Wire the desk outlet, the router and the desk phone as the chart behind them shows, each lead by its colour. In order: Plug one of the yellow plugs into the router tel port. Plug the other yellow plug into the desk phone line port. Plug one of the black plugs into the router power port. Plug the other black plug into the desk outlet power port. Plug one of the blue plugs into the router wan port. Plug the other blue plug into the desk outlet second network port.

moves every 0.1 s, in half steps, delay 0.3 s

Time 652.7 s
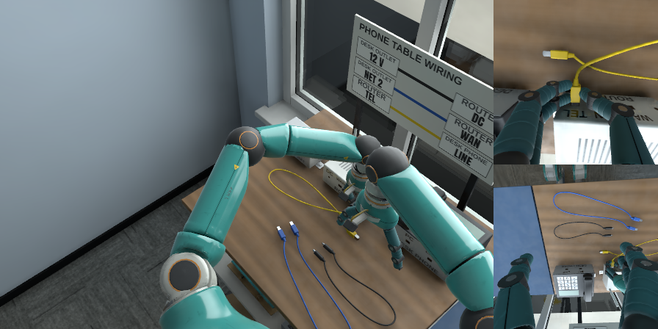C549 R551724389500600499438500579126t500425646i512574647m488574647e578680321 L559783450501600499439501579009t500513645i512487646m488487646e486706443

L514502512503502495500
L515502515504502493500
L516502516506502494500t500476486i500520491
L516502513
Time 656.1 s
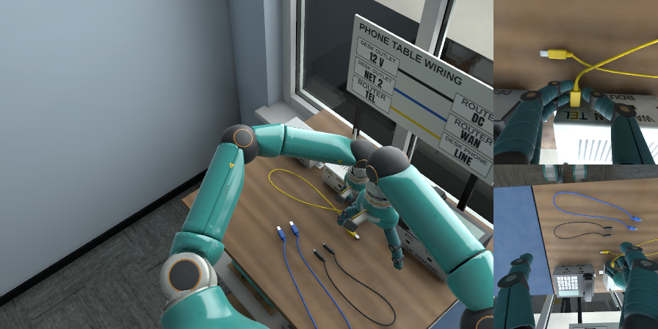C549 R551724389500600499438500579126t500425646i512574647m488574647e578680321 L559783450506600503441502581013t500517645i512489647m488485647e483706444

Lt500483493i500512494m500513495
Lt500486494i500510495m500510496
Lt500485494i500512495m500512496
hold
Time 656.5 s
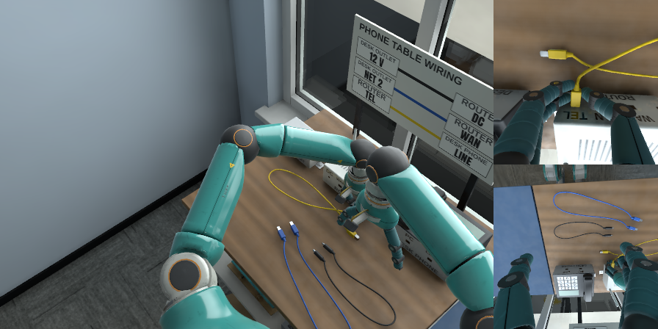C549 R551724389500600499438500579126t500425646i512574647m488574647e578680321 L559783450506600503441501581008t500514645i512491646m488487646e483706444

hold
L504500505t500483492i500514494m500514495
L510500508t500482491m500514494
L515500511t500481491i500516493m500516494
L516500513t500478489i500518491m500518492
L516500513t500476487i500520490m500519491
Lt500475486i500521489m500520490
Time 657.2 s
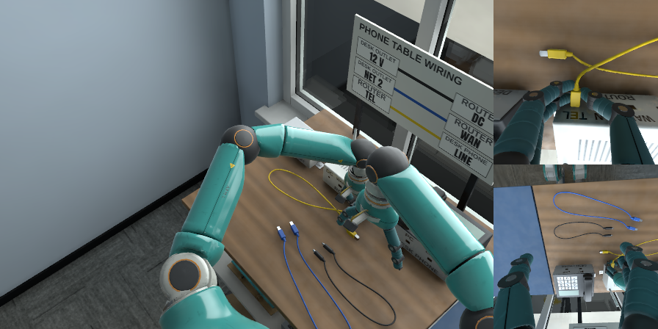C549 R551724389500600500438500579126t500425646i512574647m488574647e578680321 L560783450505600502441501581007t500514645i512491647m488487646e484706444

Lm500520491
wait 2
L509500509
L504500505
L500500500
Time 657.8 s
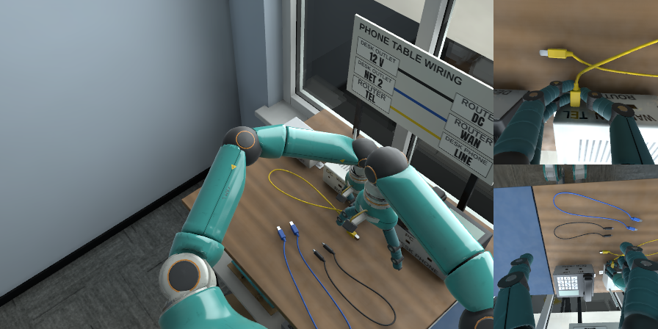C549 R551724388500600500438500579126t500425646i512574647m488574647e578680321 L560784450505600502441501581006t500513644i512491646m488487646e484707444

L497500498e494490499
L497500498
Lt500478489i500519491m500518492
Lt500477487i500520490m500519491
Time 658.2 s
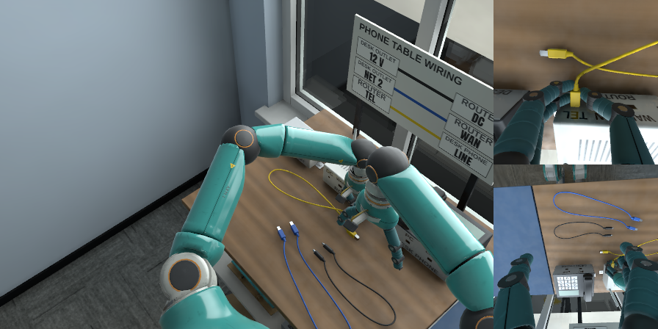C549 R551724389500600499438500579126t500425646i512574647m488574647e578680321 L559783450506600503441501581006t500513644i512491646m488487646e483705444

Lt500476487m500520491
hold
L498500499t500483491i500513493m500514494
L498498499t500498498i500499498m500501498
L498494499t500508501i500489500m500492500
L496488495t500510501i500487500m500491500
L486476488501500503500t500510502i500488501m500492501
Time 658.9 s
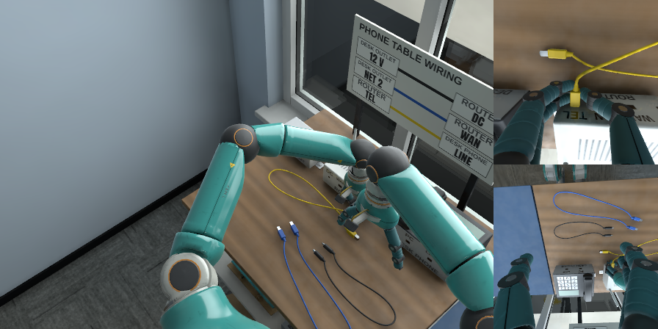C549 R551724389500600499438500579126t500425646i512574647m488574647e578680321 L559783450506600503441501581008t500513644i512490646m488486646e483705444

L477468480503498506500t500505501i500494501m500496501
L469466469507498513500t500501500i500499500m500499500
L464470462506498517500
L472480468506498515500i500501500
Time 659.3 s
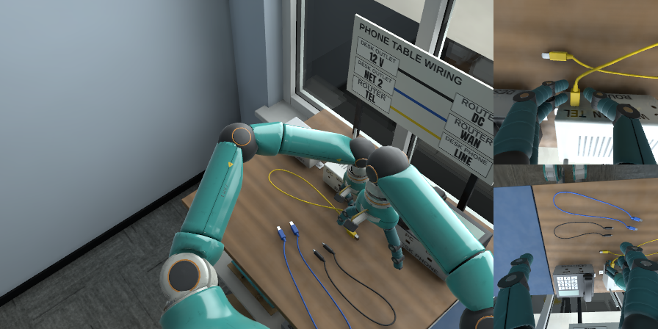C549 R551724389500600499438500579126t500425646i512574647m488574647e578680321 L557780449505600503441500581027t500523646i512478646m488478646e481702444

L482492479504498509500
L492498489502500505500
hold
L501500498
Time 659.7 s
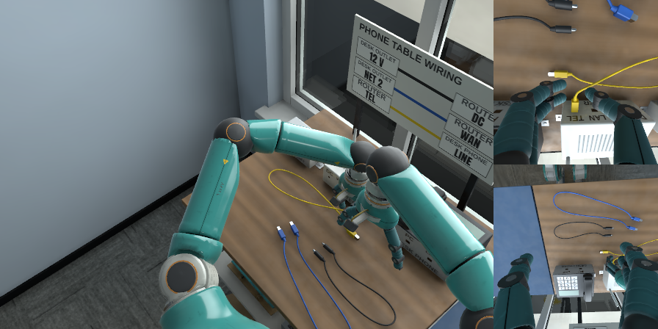C549 R551724389500600499438500579126t500425646i512574647m488574647e578680321 L551774442495600508440490579027t500523645i512478646m488478646e480697442

hold
hold
hold
L502518501
L502536501500502500500
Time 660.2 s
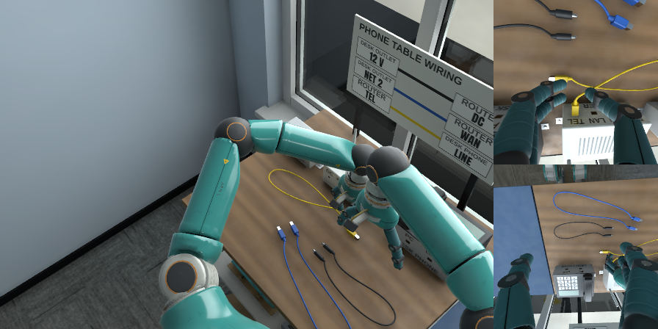C549 R551724389500600499438500579126t500425646i512574647m488574647e578680321 L550774441494599509440489579027t500523645i512479647m488478646e481697442

L502548501500504500500
L502550501
L500542500500502500500
L498530499
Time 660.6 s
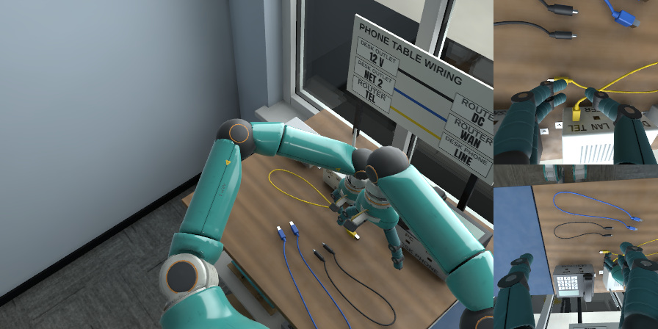C549 R551724389500600499438500579126t500425646i512574647m488574647e578680321 L550780441494599509441489580027t500523645i512479647m488478646e482700443

L495518497
L488512493
L478510486m500498502e487492502
L471508482e485492503
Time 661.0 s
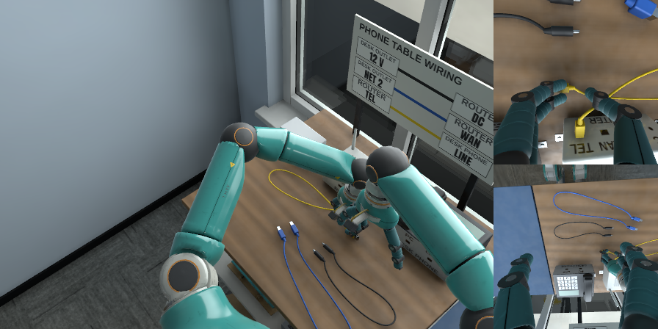C549 R551724389500600500438500579126t500425646i512574647m488574647e578680321 L550787440495599509442490581026t500523645i512479647m488480645e483703443

L473504483m500495503e485492503
L480500487m500493504
L490490494m500492504
L497480498
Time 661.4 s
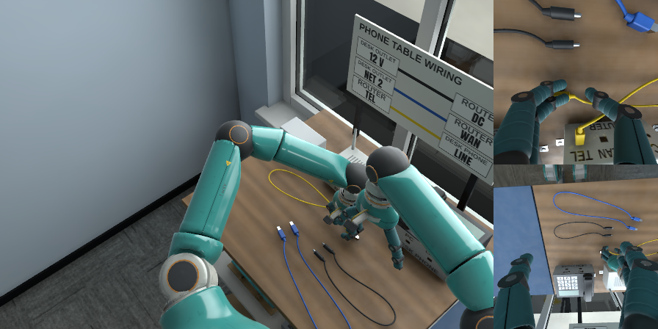C549 R551724389500600499438500579126t500425646i512574647m488574647e578680321 L545787437495599509442490581025t500523645i512479647m488482645e479701444

L500482500m500499500
Lm500502498
hold
Lm500502499
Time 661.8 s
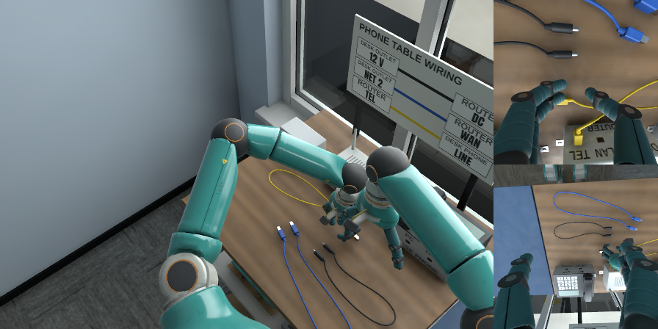C549 R551724389500600499438500579126t500425646i512574647m488574647e578680321 L544784436494599509442489581028t500523645i512479647m488476648e478700444

hold
L501498498498506499500
L503496499496512500500
L502494501493522501500
L503490502490534501500
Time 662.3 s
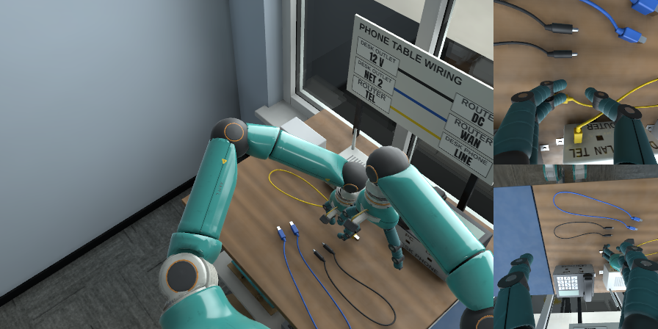C549 R551724389500600499438500579126t500425646i512574647m488574647e578680321 L544784436494599508444490582027t500523645i512479647m488478647e478700444

L503488499487544502500
L504486500485548503500
L504484500485552503500
L505484498486552501500
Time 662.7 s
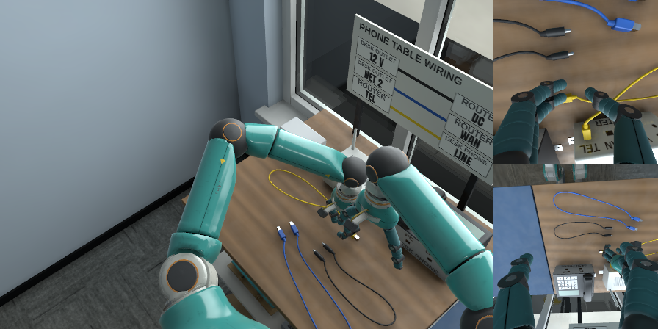C549 R551724389500600499438500579126t500425646i512574647m488574647e578680321 L545781436494600501469497595027t500523645i512479647m488478647e477701444

L505488498486552501500
L505494498485552503500e518506496
L506500501485554503500
L506506501486554501500
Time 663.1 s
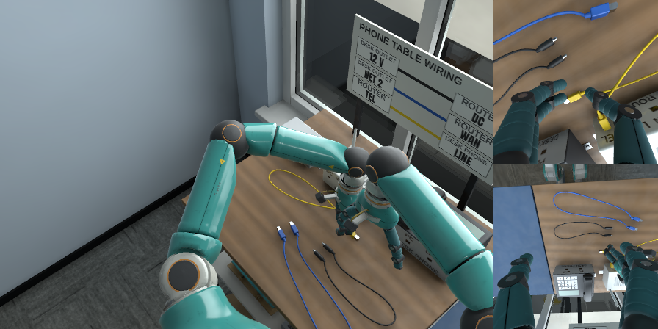C549 R551724389500600499438500579126t500425646i512574647m488574647e578680321 L546778436491599493508508599027t500523645i512479647m488479647e478703445

L504510500486552501500
L504516500485552503500
L507516499483552502500
L507516499486550501500
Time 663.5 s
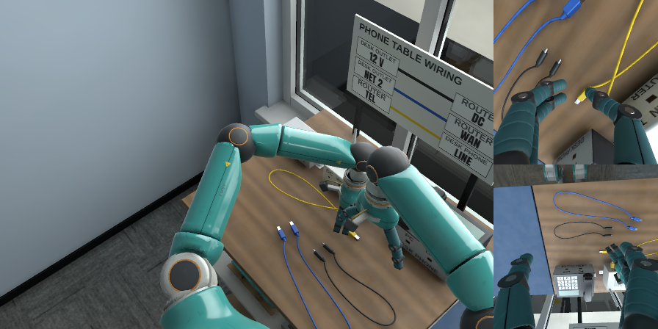C549 R551724389500600499438500579126t500425646i512574647m488574647e578680321 L547780436485598487541518590027t500523645i512479647m488479647e482706445

L505516498487544502500
L505514498490536501500
L504512500493526501500
L503508499496516500500
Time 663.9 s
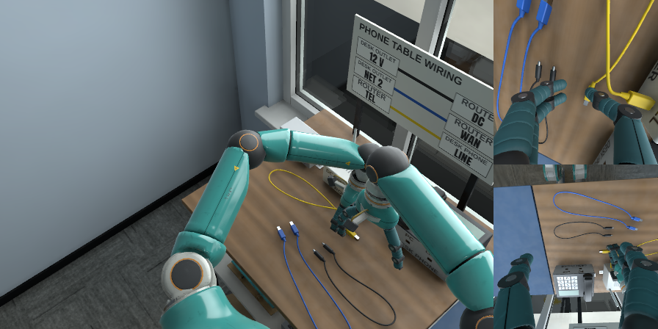C549 R551724389500600499438501579126t500425646i512574647m488574647e578680321 L548783435477596482569528566027t500523645i512479647m488479647e488711444

hold
hold
hold
L500490500
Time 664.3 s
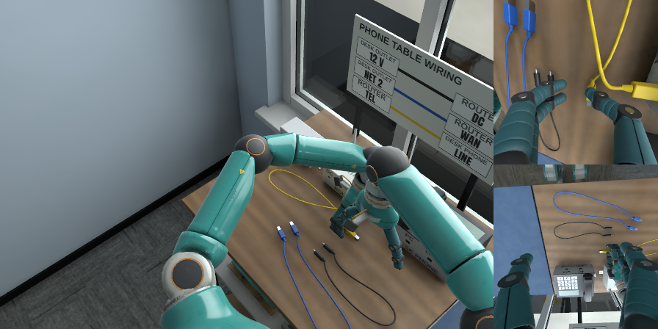C549 R551724389500600499438501579126t500425646i512574647m488574647e578680321 L549785435475595482577531555027t500523645i512479647m488479647e490713443

L500478500
L500462500
L498452499
L500458500
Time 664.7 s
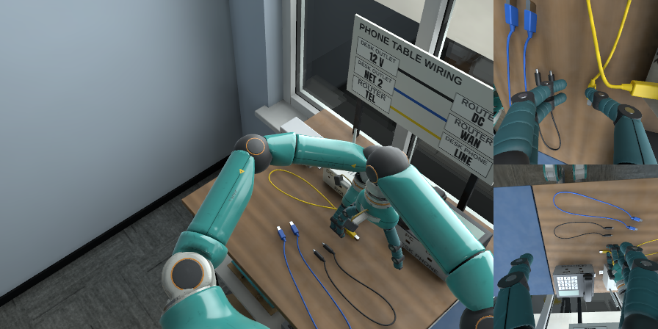C549 R551724389500600499438500579126t500425646i512574647m488574647e578680321 L549783435475595482577531555027t500523645i512479647m488479647e489712443

L500472500
L500486500
hold
L500500500
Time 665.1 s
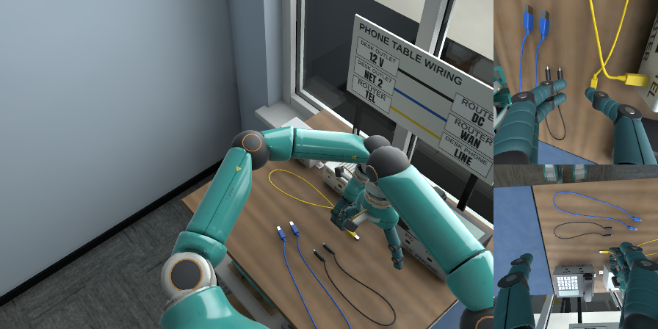C549 R551724389500600499438500579126t500425646i512574647m488574647e578680321 L549774435475595482577531556027t500523645i512479647m488479647e489709442

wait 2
L500500500502494501500e501494498
L501500503504486500500e497488498
L501500503508472498500
L500500504513460498500
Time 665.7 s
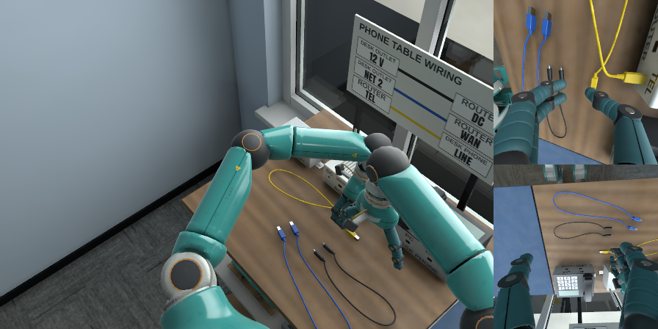C549 R551724389500600499438500579126t500425646i512574647m488574647e578680321 L549774435475595482576531557027t500523645i512479647m488479647e489708442

L501500507514454499500
L501500507513454498500
L502502505513452498500
L502500505514452499500
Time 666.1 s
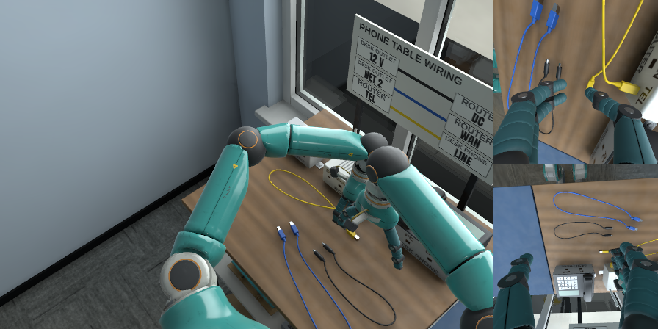C549 R551724389500600499438500579126t500425646i512574647m488574647e578680321 L549774436482597485555523580027t500523645i512479647m488479647e486706443

L502500505515452497500
L502500505515452497500
L500500504514452499500
L502500505513452498500
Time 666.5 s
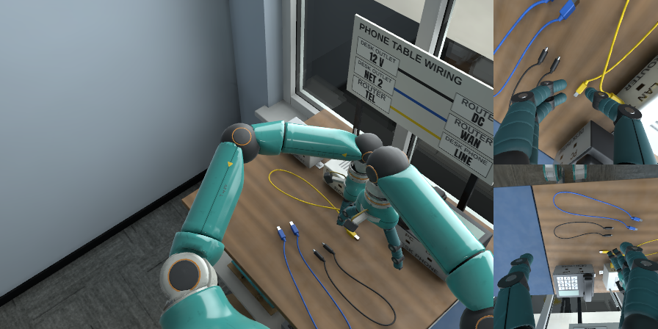C549 R551724389500600499438500579126t500425646i512574647m488574647e578680321 L550774438489599490523512597027t500523645i512479647m488479647e482703444

L502502505513452498500
L502500505514452499500e498484495
L502500505515452497500
L503500504515452497500
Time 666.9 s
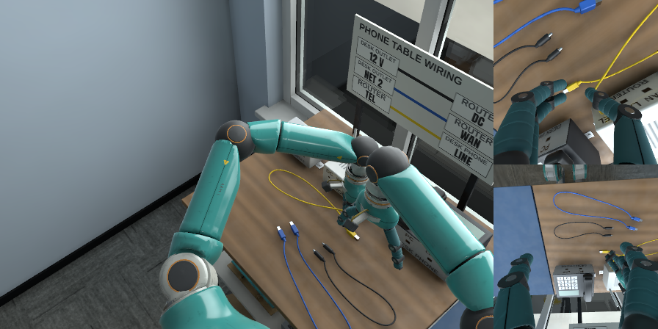C549 R551724389500600499438500579126t500425646i512574647m488574647e578680321 L550774439493600496492503600027t500523645i512479647m488479647e480701444

L502500505514454499500
L503502504512458500500
L502502505507470499500
L503500504505482498500
